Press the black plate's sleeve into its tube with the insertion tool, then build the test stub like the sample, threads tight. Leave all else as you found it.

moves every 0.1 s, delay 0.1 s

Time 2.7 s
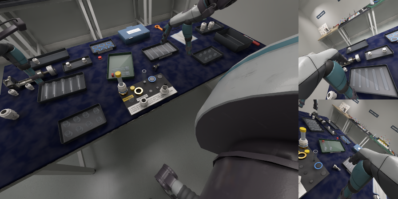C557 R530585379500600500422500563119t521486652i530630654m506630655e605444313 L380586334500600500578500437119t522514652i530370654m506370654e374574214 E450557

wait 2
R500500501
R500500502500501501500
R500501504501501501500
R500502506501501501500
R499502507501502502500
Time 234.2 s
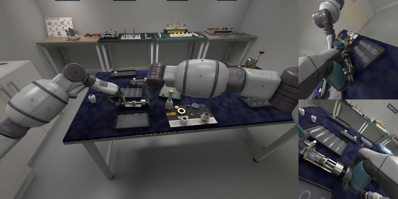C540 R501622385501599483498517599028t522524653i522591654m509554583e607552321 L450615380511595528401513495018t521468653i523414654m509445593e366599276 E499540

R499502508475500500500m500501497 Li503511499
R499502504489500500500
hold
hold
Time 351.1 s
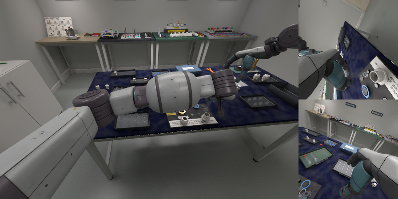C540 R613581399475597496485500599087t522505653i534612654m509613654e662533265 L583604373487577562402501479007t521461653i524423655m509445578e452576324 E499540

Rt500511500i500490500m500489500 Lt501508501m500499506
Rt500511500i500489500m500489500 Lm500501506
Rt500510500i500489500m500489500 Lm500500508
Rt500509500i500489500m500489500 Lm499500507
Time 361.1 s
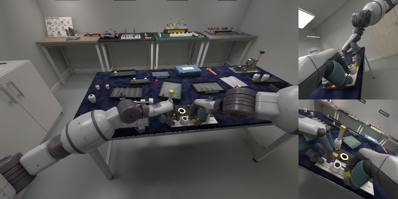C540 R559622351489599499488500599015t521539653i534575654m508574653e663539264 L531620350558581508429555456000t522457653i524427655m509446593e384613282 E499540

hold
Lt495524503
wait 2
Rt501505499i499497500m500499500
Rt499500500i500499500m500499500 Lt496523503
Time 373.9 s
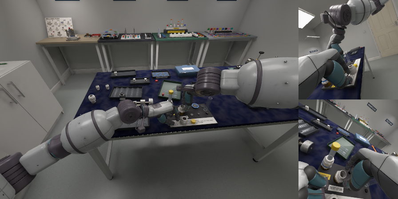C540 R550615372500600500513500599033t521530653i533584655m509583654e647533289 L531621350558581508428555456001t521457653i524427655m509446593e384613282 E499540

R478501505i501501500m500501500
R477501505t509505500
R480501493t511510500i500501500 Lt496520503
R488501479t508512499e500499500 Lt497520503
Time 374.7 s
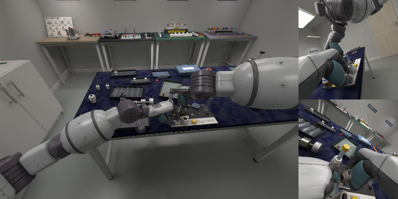C540 R545613365500600500513500599036t523533653i535587655m510591656e644532292 L531620349558581507429555456000t522456653i524427655m509446593e384613282 E499540

R519502513i498494499m499493498e508501491
R506502527i498491499m500499500e496500506
R491502522t500499500i499497499e488498515 Lt495520503
R481502508500500500500m500502501e486497516 Lt496520503
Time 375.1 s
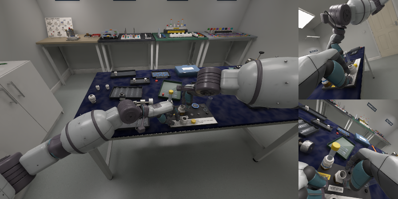C540 R551614371500600500513500599031t522532653i534584655m509583654e647533290 L531621350557582508428555456000t521457653i524427655m509446593e383613282 E499540

R478501504i500501500
R478500506t509505501m500501500
R481501494t510510500
R488502478t507512499
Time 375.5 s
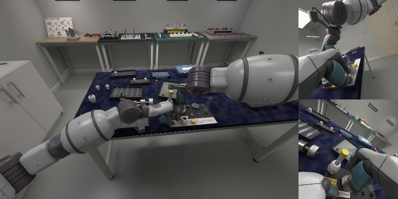C540 R543614373500600500513500599041t518523654i533584654m509585655e641532296 L531621350557582508428555456000t521457653i524427655m509446593e384613282 E499540

R505501478t501504499e510499489 Lt496520503
R521500489t498499500e517498481
R528502495m499493498e519501478 Lt495520503
R527503499m499490497e518502479
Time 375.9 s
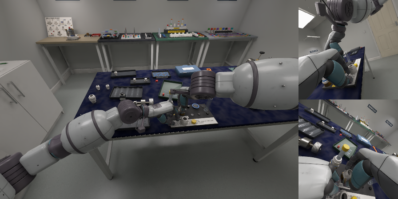C540 R545614365500600501512499599036t523533653i534587655m510591656e644532292 L531621350558581507429555456000t522456653i524427655m509446593e384612282 E499540

R519502513m499493498e505500493 Lt495521503
R507502526i498492499m500499500e493499508
R491501522m500501501
R482501508i500499500m500502501 Lt496520503
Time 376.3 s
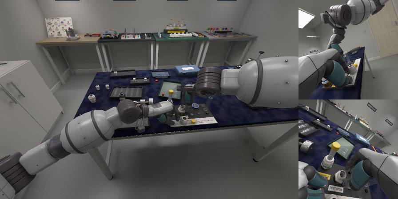C540 R550614372500600500513500599033t521530653i533584654m509583654e647532289 L531620350558581508428555456000t521456653i524427655m509446593e384612282 E499540

R478500505i501501500
R478501506t508506500
R481501494t510510499i500501500e489497511
R488502479t508512499e500497500
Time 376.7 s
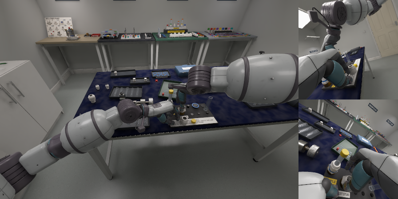C540 R543614373500600500513500599041t518523654i534584654m509584655e641532296 L531620350557581508428555456000t520457653i524427655m509446593e384613282 E499540

R505501478t502504499
R521501488t498499500
R528503494
R527502499m499490497
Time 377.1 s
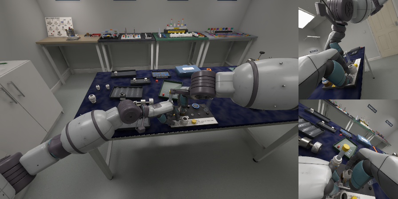C540 R545614365500600501512499599036t523533653i534588655m509591656e644533292 L531621350558581507429555456000t522456653i524427655m509446593e384613282 E499540

R519502513i499494499m500493498e505498493
R507503526i498491499m500499500e493496508
R491501522i499497499
R482502509i500499500
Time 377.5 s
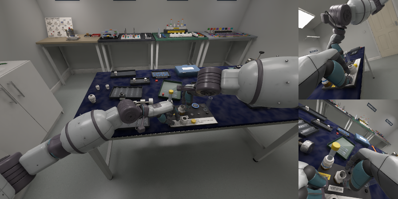C540 R550614372500600500513500599032t521531653i533584654m509583654e647532289 L531620350558581508428555456000t521456653i524427655m509446593e384612282 E499540

R478500505i500501500m500501500
R477501505t509506500
R480501493t510510500e489496511
R489501479t507511499
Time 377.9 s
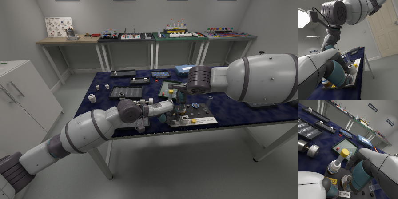C540 R542614372500600500513500599037t520527654i533584654m509584654e641532296 L531620350558581508428555456000t521456653i524427655m509446593e384613282 E499540

R506501479t501503500
R521502488t499499500
R528503494t498498500 Lt495521502
R525502498m499490498
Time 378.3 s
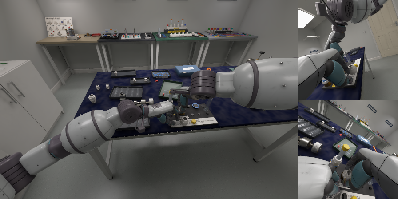C540 R545614365500600501512499599037t523532653i534588655m509591656e644532292 L531621350558581507429555456000t522456653i524427655m509446593e384613282 E499540

R508502505t499499500m500493498e501498498
R490503512i499491499m500499500e488495514
R486502512i499492499e489497514
Rm500502501
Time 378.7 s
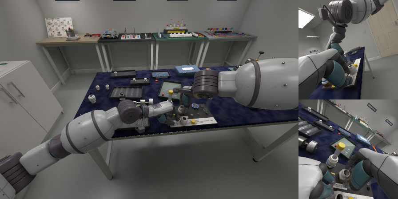C540 R547615368499600500513500599033t522531653i534586655m509583654e645533291 L531621350557581508428555456001t521457652i524427655m509446593e383613282 E499540

Ri500500501
Ri500502500m500501500
Lt495520504
hold
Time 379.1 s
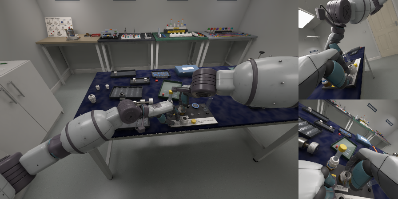C540 R546614369500600500513500599033t522531653i533584655m509585655e644532292 L531621350558581508428555456000t521457652i524427655m509446593e384613282 E499540

hold
R500501502 Lt496520503
hold
hold
hold
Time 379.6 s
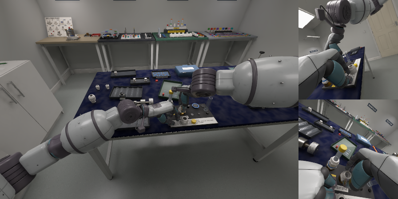C540 R546614369500600500513500599033t522531653i533584654m509585655e644532292 L531621350558581508429555456000t522456653i524427655m509446593e384613282 E499540

R500502501500493500500
R500503501500485500500
R501504501500478500500
R501504501500474500500e513499484
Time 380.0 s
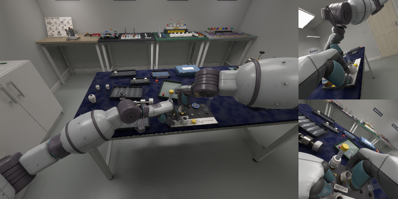C540 R545615369500600500498500600033t522531653i533584654m509585655e646533290 L531621350558581508429555456000t522456653i524427655m509446593e384613282 E499540

R501503501500477501500e509497487
R500502501499484501500
R500500501500492501500
R501502501500497501500 Lt495519503
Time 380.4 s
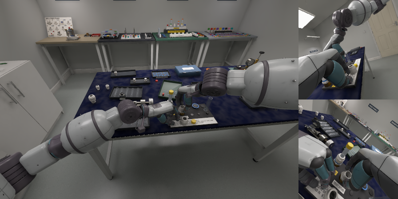C540 R545616369500600500469500595033t522531653i533584654m509585655e650532285 L531621350558581508429555456000t522457653i524427655m509446593e384613282 E499540

hold
hold
Rt499502500m500498500
Rt499505500i500497500m500495500
Rt500505500m500495500
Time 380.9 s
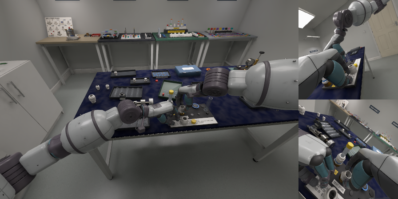C540 R546616369499600500468500595033t522531653i533584654m509584655e651533285 L531621350558581508429555456000t521456653i524427655m509446593e384613282 E499540

Rt500505500i500497500m500495500
Rt500499500i500497501m500495500
Ri501497501m500495500
Ri500495500m500500499
